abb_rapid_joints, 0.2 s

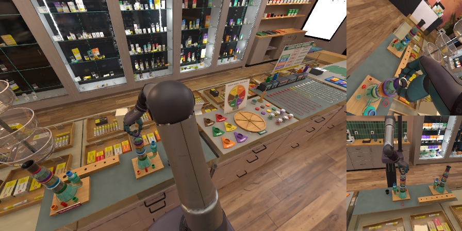R joints -9 30 -15 87 -133 -73 68, 533 104 330, 1 0 -100, 0 100 0, 20, tips 16 27 124, 24 61 125, 6 62 125, -10 43 56, -22 42 51. Torso joints 933. Base. Camera 20 120 866, 68 -31 -66, -41 -91 0
MoveAbsJ [-9.5,29.8,-14.8,87.3,-133.4,-73.1,68.2], vmax, fine, tool0;
g_MoveTo 19.8;
Set_thumb [15.6,26.8,124.5];
Set_index [24.1,61.3,125.3];
Set_middle [5.9,61.8,125.2];
Set_ring [-10.0,43.4,55.7];
Set_little [-21.7,42.0,50.8];
Set_torso [932.6];
Set_base [0.0,0.0,0.0];

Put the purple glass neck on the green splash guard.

MoveAbsJ [-9.4,29.7,-14.9,87.4,-133.4,-73.1,68.1], vmax, fine, tool0;
g_MoveTo 4.8;
Set_thumb [16.1,39.1,121.4];
Set_index [23.0,56.2,123.8];
Set_middle [6.0,55.8,122.9];
Set_ring [-10.3,42.9,55.8];
Set_little [-21.0,41.1,51.5];
Set_base [0.0,0.2,0.0];
